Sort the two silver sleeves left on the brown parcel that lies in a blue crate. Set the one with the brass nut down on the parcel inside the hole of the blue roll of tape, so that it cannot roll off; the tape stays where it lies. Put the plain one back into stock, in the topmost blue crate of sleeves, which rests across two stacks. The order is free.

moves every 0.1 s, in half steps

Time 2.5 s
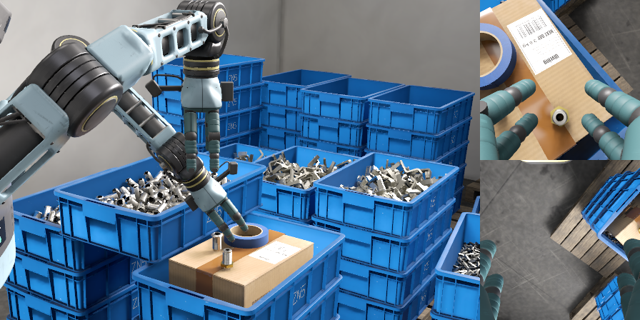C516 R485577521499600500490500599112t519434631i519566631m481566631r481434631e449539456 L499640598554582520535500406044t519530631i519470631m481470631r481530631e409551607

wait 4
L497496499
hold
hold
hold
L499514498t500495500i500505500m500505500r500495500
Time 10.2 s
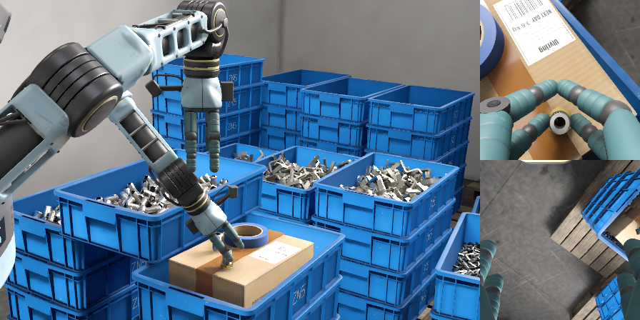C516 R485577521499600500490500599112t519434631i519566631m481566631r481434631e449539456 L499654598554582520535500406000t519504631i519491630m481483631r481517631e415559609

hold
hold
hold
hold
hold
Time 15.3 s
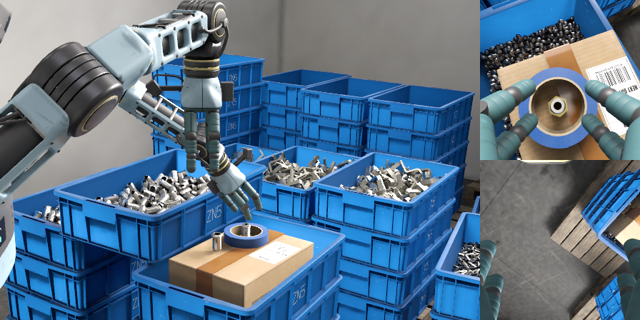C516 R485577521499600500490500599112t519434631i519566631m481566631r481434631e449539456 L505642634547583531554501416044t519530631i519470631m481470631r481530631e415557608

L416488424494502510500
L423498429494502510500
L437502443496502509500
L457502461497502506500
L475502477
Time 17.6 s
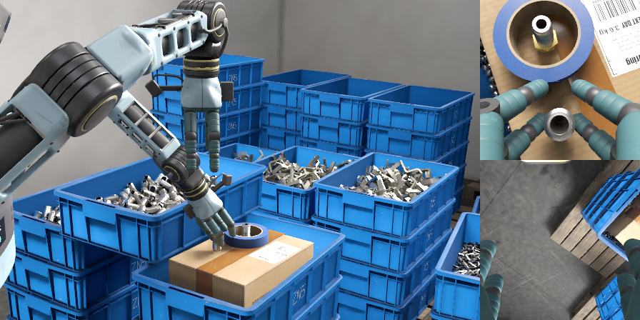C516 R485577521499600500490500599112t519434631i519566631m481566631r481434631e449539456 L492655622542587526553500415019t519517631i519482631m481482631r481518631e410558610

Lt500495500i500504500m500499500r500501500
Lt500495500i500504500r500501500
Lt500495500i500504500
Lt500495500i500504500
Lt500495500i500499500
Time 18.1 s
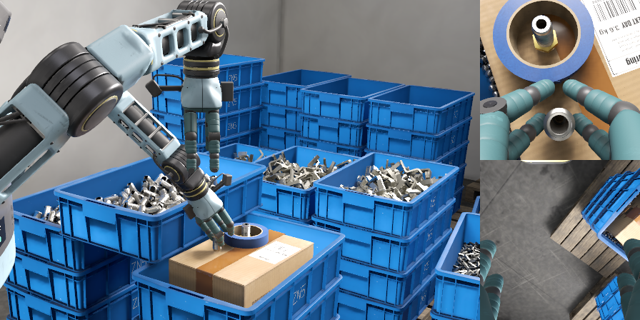C516 R485577521499600500490500599112t519434631i519566631m481566631r481434631e449539456 L492655622542587526553500415005t519509631i519488631m481481631r481518631e410558610

Lt500495500
Lt500498499i500503499m500504499r500495499
Lt500496498i500510497m500510497r500489497
Lt500499500i500504500m500505500r500497500
Li500503501m500499500r500501500
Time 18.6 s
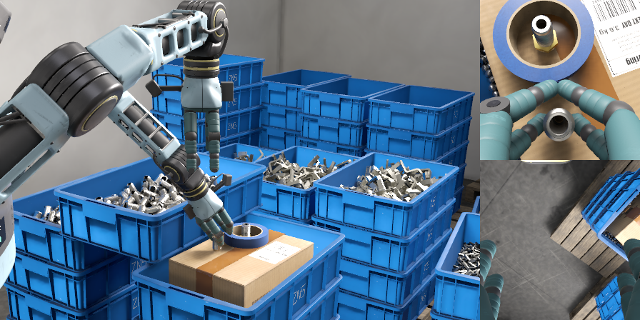C516 R485577521499600500490500599112t519434631i519566631m481566631r481434631e449539456 L492655622542587526553500415000t519505630i519491630m481482631r481516631e410558610

Li500503501m500499500
L499494498i500504500
L499490498t500498499i500502499m500504499r500496499
L497476499t500496498i500504497m500507498r500493498
L497460499
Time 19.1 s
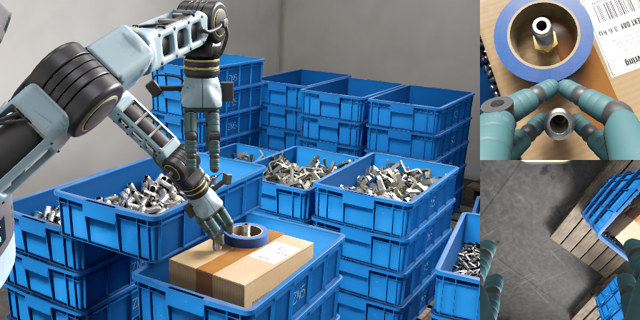C516 R486577521499600500490500599112t519434631i519566631m481566631r481434631e449539456 L492654622542587526553500415000t519505631i519492631m481482631r481517631e410558610

L492434506500496500500i500505498
L482408514500492500500
L471390526500486500500
L458384537500480500500
L444390549500476500500e428454483
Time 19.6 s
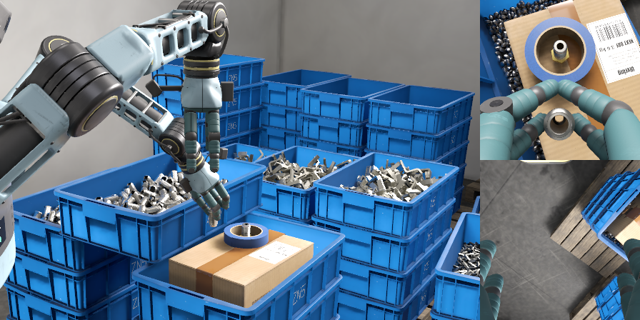C516 R485577521499600500490500599112t519434631i519566631m481566631r481434631e449539456 L489638625541587528558500418000t519504631i519492631m481483631r481516631e400551609

L433400562500472500500e429456480
L419418574501472502500
L410438583501472502500
L402460589501472502500
L399478593501472502500t500498499i500504498
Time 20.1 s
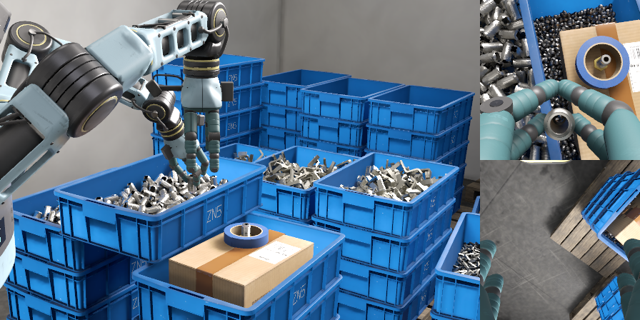C516 R485577521499600500490500599112t519434631i519566631m481566631r481434631e449539456 L474622640535587535571499430000t519504631i519492631m481483631r481516631e386544606

L398492595501472502500
L400504594501472502500
L405526587503476501500
L414554578503480501500
L432582560
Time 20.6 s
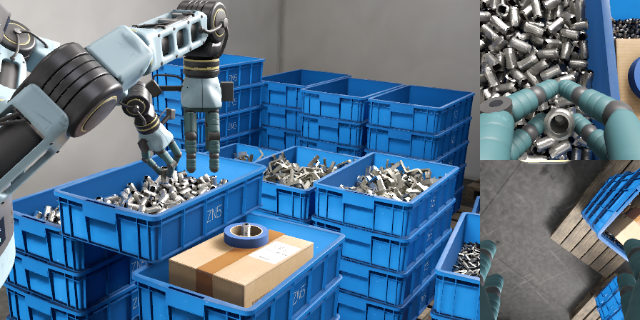C516 R485577521499600500490500599112t519434631i519566631m481566631r481434631e449539456 L455625658529587541582499443000t519505631i519492631m481483631r481516631e377544604

L450602544
L469598527t500498499
L479582515
L488552506i500503498
L492528502
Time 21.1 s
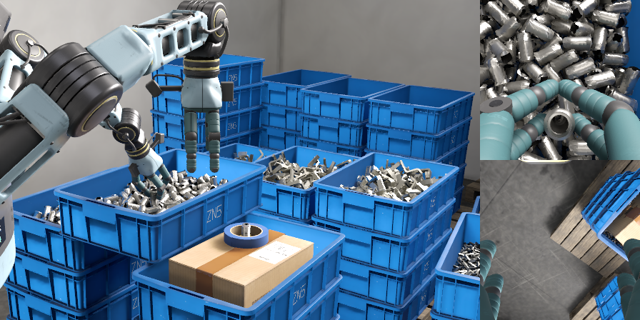C516 R486577522499600500490500599112t519434631i519566631m481566631r481434631e449539456 L449642664528587542583500445000t519505631i519492630m481483631r481516631e380549608

hold
hold
hold
hold
hold
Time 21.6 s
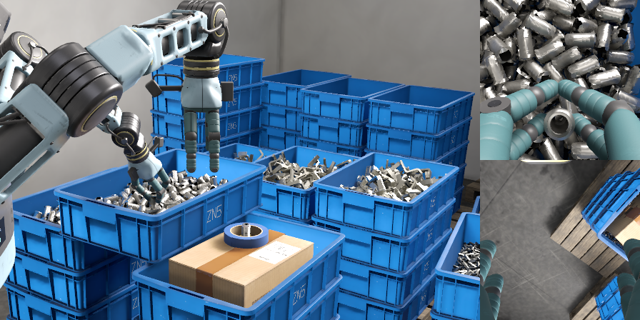C516 R485577521499600500490500599112t519434631i519566631m481566631r481434631e449539456 L448644664527587542583500445000t519505630i519492630m481483631r481516631e381550609

hold
hold
L498502496
L498506496
L498510496
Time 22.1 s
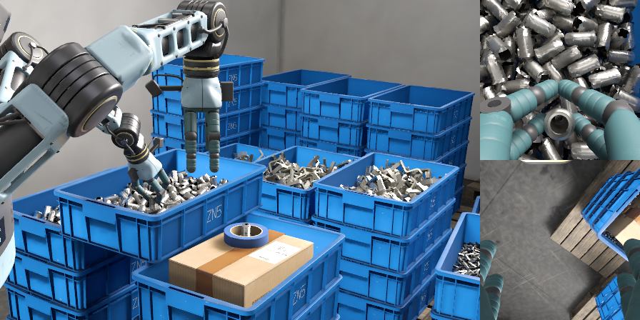C516 R485577521499600500490500599112t519434631i519566631m481566631r481434631e449539456 L448645664527587542583500445000t519505630i519492630m481483631r481516631e381550609

L499512498
L499514498
L499514498
L499516498
L500496500
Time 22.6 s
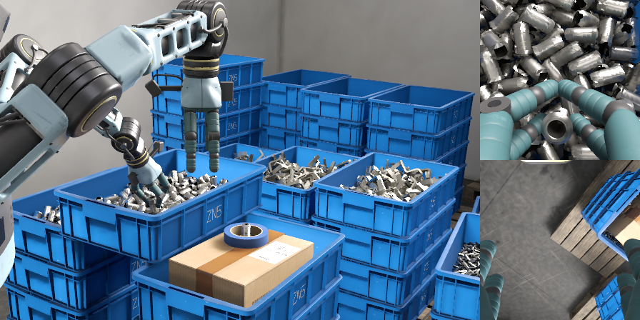C516 R485577521499600500490500599112t519434631i519566631m481566631r481434631e449539456 L448647664527587542583500445000t519505630i519492630m481482631r481516631e382551610

hold
hold
hold
hold
hold
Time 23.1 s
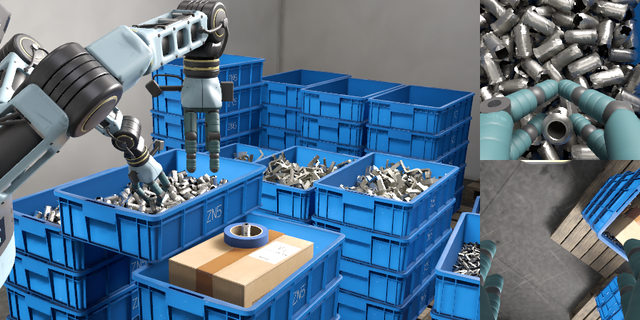C516 R485577521499600500490500599112t519434631i519566631m481566631r481434631e449539456 L448646664527587542583500445000t519505630i519492630m481482631r481516631e382551609

L497496499t500499499i500503499
L497494499t500506500i500496500m500501499r500499499
Lt500517501i500487501m500495500r500506500
Lt500520501i500482501m500492500r500509500
Lt500516500m500492500r500509500
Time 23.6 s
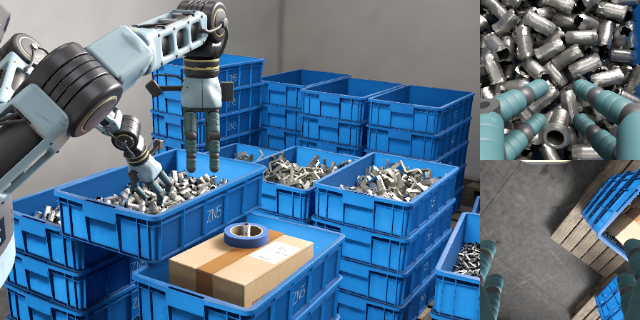C516 R485577521499600500490500599112t519434631i519566631m481566631r481434631e449539456 L448646664527587542583500445027t519522631i519479631m481477631r481522631e381551609

Lt500508500m500495500
Lt500502500i500497500
Lr500501500
hold
L498490496t500502500i500498500m500498500r500502500
